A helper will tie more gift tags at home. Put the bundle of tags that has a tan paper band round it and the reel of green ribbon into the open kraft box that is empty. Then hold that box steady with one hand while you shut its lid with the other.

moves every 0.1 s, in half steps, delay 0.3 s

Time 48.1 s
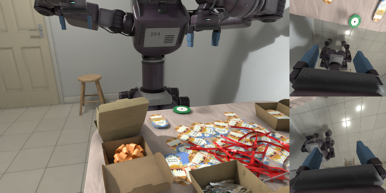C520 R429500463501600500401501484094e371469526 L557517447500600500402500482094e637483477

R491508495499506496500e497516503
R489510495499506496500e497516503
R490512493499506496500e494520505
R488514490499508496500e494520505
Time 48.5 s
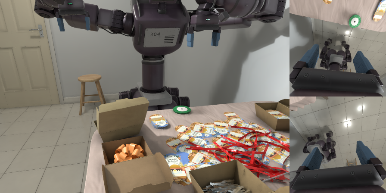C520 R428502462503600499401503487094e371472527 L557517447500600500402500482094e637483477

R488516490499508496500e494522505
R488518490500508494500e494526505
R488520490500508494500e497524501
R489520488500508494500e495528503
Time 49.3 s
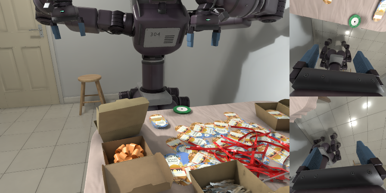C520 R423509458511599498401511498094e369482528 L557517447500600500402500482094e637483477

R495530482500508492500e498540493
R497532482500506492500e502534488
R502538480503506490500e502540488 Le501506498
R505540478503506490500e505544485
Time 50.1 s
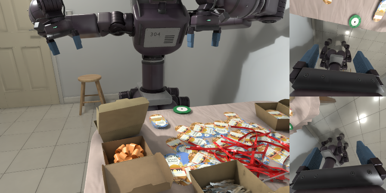C520 R421522450524597499403524510094e369498524 L558518446500600500402500482094e637483477

R525538472502502492500e511542472
R528538477502502492500e514540469
R534544473505500491500e517542466
R539544468505498491500e518538462
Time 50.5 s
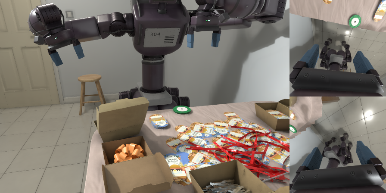C520 R425532444530595501406530515094e371508519 L558518446500600500402500482094e637483477

R544538472504498493500e521538458
R548536473504498495500e524538457
R551536470504496495500e525532453
R555534471503496497500e528530452
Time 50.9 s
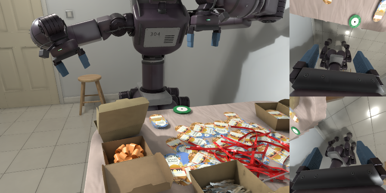C520 R432540439536593504408535515094e374516511 L557518446500600500402500482094e637483477

R557530472503496497500
R561526473503494497500
R562526475503492499500
R565526474500492500500e533512447
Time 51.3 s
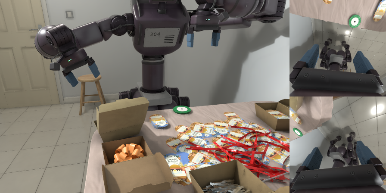C520 R442548434539592508408538514094e380523501 L557518447500600500402500482094e637483477

R566522477499492502500e533506447
R563516478501490503500e535504448
R563514480501490503500e537502449
R562514482499490504500e538498451
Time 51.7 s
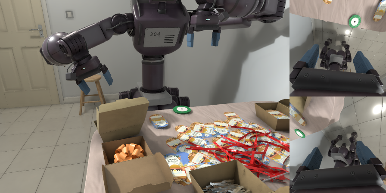C520 R457554427539591512408538510094e387528489 L557518446500600500402500482094e637483477

R562512484498492506500e538494451
R561508486498492506500e538490451
R557508484498490508500e538488453
R553506483496490507500e539486456
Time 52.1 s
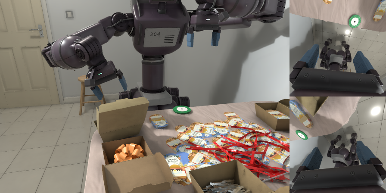C520 R471558423536592515407536503094e395528478 L557517446500600500402500482094e637483477

R550502486496490507500e536482459
R548502488495492509500e535480461
R546502487495492509500e537480463
R542500488495492509500e534478465
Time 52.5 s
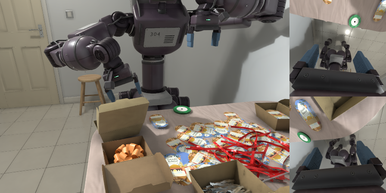C520 R484560419530594516405531496094e404526467 L557517446500600500402500482094e637483477

R537496489493492510500e531474468
R535498490493492510500e532474470
R533496489493494508500e530474472
R528496490493494508500e529474475
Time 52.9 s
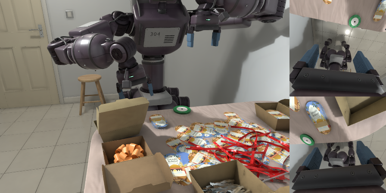C520 R493560417522596515404524489094e412521459 L557517447500600500402500482094e637483477

R524498489493494508500e528476477
R522494490493494508500e526474479
R519496491493496508500e525476481
R516496490493496508500e522478484
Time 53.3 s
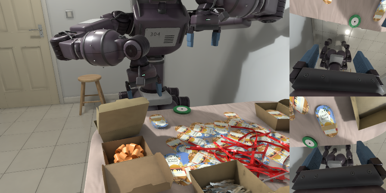C520 R500560414514598510403516483094e419516453 L557517447500600500402500482094e637483477

R513494492495496509500e521478486
R513494492496496507500e519480487
R511494491494498505500e516482490
R509496492494498505500e513484492
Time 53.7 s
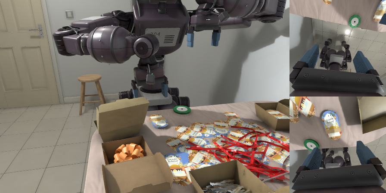C520 R505559412508600506403509478094e424510449 L557517446500600500402500482094e637483477

R508494494496498505500e511486493
R506496495497498503500e511488493
R504498495497498503500e508490496
R503498497e505492497
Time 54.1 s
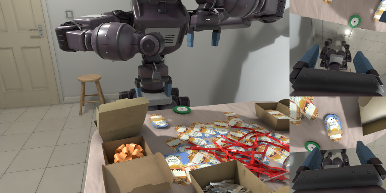C520 R507558410503600502403503476094e427506446 L557517446500600500402500482094e637483477

hold
hold
hold
hold
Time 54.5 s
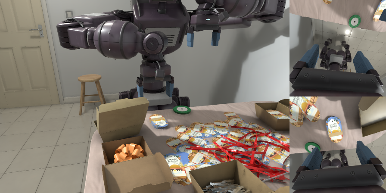C520 R508557409500600500403500475094e429504445 L557517446500600500402500482094e637483477

R500498500
hold
R500504500499500502478
R503518499
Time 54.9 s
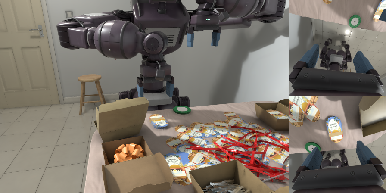C520 R508557410500600500403500475094e429504445 L557517447500600500402500482094e637483477

R506536495
R506554494
R506560494
R506550495
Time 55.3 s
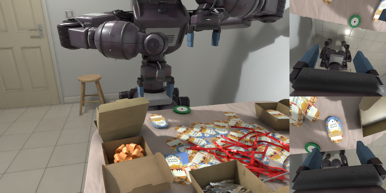C520 R508558409500600500403500475094e430505445 L557517447500600500402500482094e637483477

R505532497
R503516499
hold
hold
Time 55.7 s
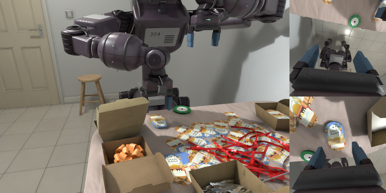C520 R510569408499600500403500475072e432511445 L557517446500600500402500482094e637483477

R500502500
R500516506
R498532512
R499538510
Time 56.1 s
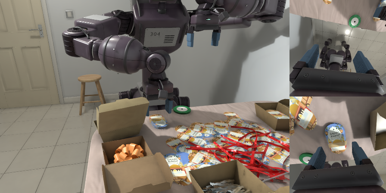C520 R510572408500600500403500475072e433512445 L557517447500600500402500482094e637483477

R501534503
R500520500
hold
hold
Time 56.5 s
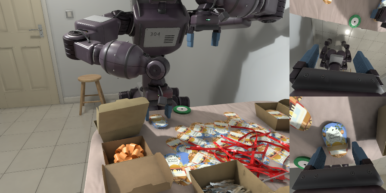C520 R510577410500600500403500475072e433514446 L557517447500600500402500482094e637483477

R502500501498500499475
hold
R500500500
hold
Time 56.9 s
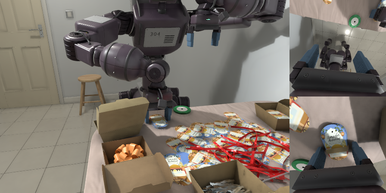C520 R510580410500600500403500475072e433516446 L557517447500600500402500482094e637483477

hold
hold
hold
hold
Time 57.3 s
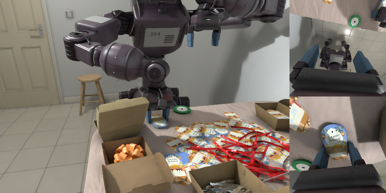C520 R510580410500600499403500475052e433516446 L557517447500600500402500482094e637483477

R500482500503510497493 L498500485499496502500
R502464501504522495504 L496500465498490506500
R502450501504530493500 L496498446498484508500
R501446503507534492500 L496498434495482509500
R500442500507536492500 L494498427495480509500
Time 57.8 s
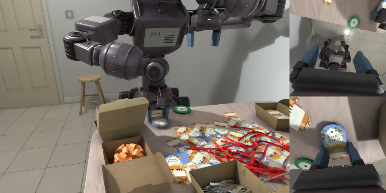C520 R510577410501600500402501480052e433515446 L557517444499600500402499480094e637483477

R500444500507534492500 L496500425496480511500e483502488
R494450498507534492500 L499500437496478511500
R484460497509534492500 L499498449496478511500
R470476495511536493500 L499498458496478511500
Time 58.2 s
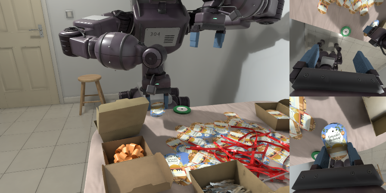C520 R510566410508600504400508506049e430511446 L556517430492600496406492466094e634485475

R459486489511536493500 L500498460498478512500
R452492487511534493500 L501498463498476514500
R447496488510534495500 L501498463498476514500
R448500486510534495500 L501498465498478512500
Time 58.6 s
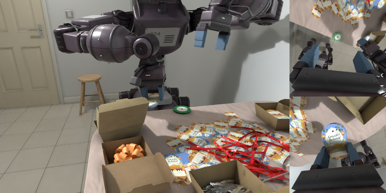C520 R506558409515599508406512532049e425508448 L556517419485599493414483452094e632486473

R450500480513534493500 L501498465500478513500
R453502477514534494500 L503498463500478515500
R458502474514534496500 L503498463500478515500
R461504469514534496500 L503498463502478515500
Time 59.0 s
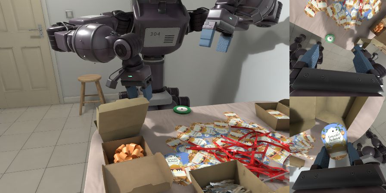C520 R495557406522597511418512556049e416507452 L556516411477597489426475438094e631488472

R463504465514534496500e493496502 L503498463502480513500
R466506460514534496500e501498498 L502500465502480513500e495502496
R471506458514532496500 L501498469500482513500
R479504466511524497500 L503496478501486509500
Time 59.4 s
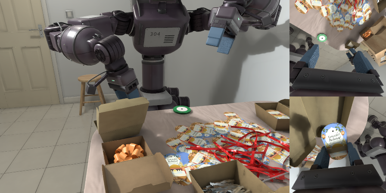C520 R485558399529595515436508576049e412507455 L557516403468594485441468426094e630490472

R486504477509518499500 L502500486502490507500
R494502486 L500500492
hold
L500498500
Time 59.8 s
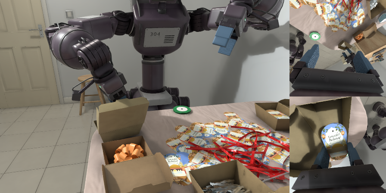C520 R480559392534592517454501589049e413508454 L558515397463591482452465419094e628491471

hold
R500506500
R501522496500502500500
R500538492500504500500
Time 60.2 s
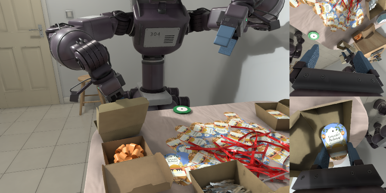C520 R479559390535592517456500590049e414508454 L558515396462591482454464419094e628491471

R500544492
R499542496
R500538500
R500532500500500500510
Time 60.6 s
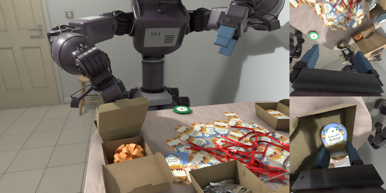C520 R480565389535592517457500590049e415510453 L558515396462591482454464419094e628491471

R500520500500500500507
hold
hold
hold
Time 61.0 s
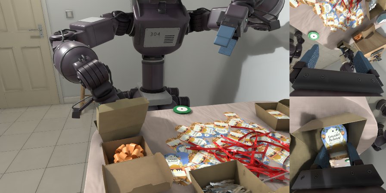C520 R480572389535592517457500590049e417514453 L558515396462591482454464419094e628491471

hold
hold
hold
R500476500
R503452503
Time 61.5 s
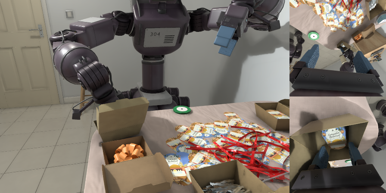C520 R480573389535592517457500590056e417515453 L558515396462591482454464419094e628491471

R514444521495492503500
R528452544490484505500
R542464561487478508500
R552476569486474510533
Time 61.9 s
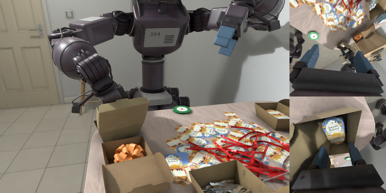C520 R480566390535592517457500590056e416513453 L558515396462591482454464419094e628491471

R563492566486472510500
R570504557487472508500
R577514549489472509500e541506477
R582522545488470511500e553510471
